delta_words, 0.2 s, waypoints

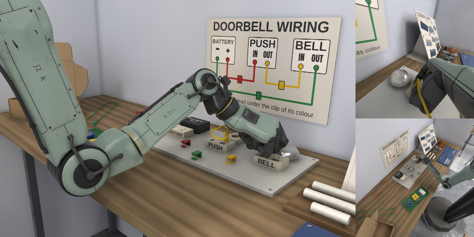R 238 334 804, 30 88 37, 84 -5 -54, 0, tips 22 43 128, 24 69 131, 8 54 76, -13 52 68. Camera 377, 0 29 96, 100 0 0

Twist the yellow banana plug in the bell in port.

R left 2 down 2 ccw 16 open 9t501491502i499509500m499498513r500497509
